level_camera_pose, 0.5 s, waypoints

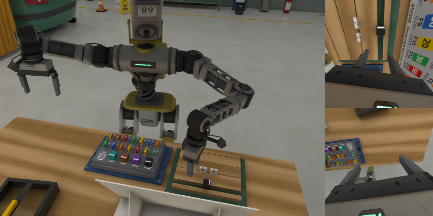R -442 476 835, 0 100 0, -99 0 12, 110. L 122 691 664, 0 100 0, -45 0 -89, 55. Base. Camera 790, 1 55 84, 100 -1 0
R390619459500600500401500512110 L531673416500600500455500411055 B500500500

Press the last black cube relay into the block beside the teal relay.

L544681412500600500477500403055
